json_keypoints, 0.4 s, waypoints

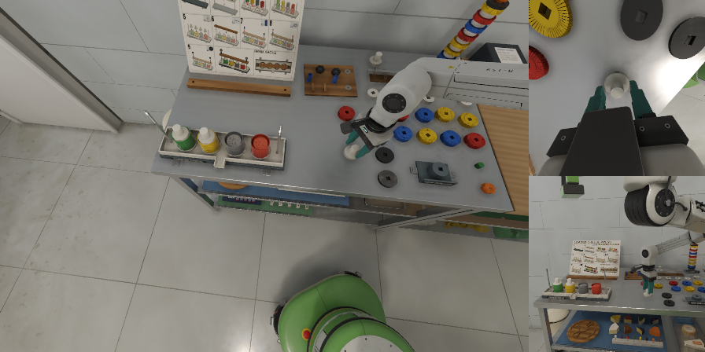R 657 -220 41, 0 0 -100, -100 1 0, 46. Base. Head -24 69. Camera 493 172 583, 33 -15 -93, -41 -91 0
{"arm": {"points": [657.5, -219.7, 161.1, 689.8, -220.2, 41.0, 624.1, -219.7, 41.3]}, "base": [0.0, 0.0, 0.000], "head": [-0.419, 1.200]}

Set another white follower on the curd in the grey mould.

{"arm": {"points": [657.5, -219.7, 156.8, 675.4, -220.1, 36.7, 638.7, -219.8, 36.8]}, "base": [0.0, -0.1, 0.000]}
